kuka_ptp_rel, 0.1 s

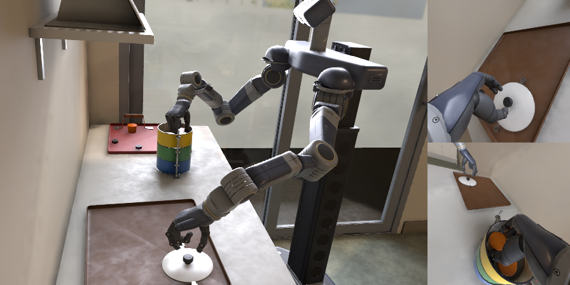R joints 34 48 -47 97 60 -85 -2, 509 -83 150, -9 24 -97, 76 64 8, 24, tips 15 20 124, 15 73 126, 7 45 62, -10 43 56, -22 42 51. L joints 49 74 -59 27 88 -71 -64, 622 481 68, 0 0 -100, -85 53 0, 42, tips 15 -18 124, 24 -75 126, 6 -75 125, -9 -40 66, -21 -39 60. Torso joints 564. Base. Camera 875 1299 706, -31 -87 -37, -95 30 9

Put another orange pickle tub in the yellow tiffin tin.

R: GRIP(27.4)
R: SET_thumb({thumb_x -0.1, thumb_y -2.3, thumb_z 0.2})
R: SET_index({index_x -0.2, index_y 2.2, index_z 0.2})
L: GRIP(41.7)
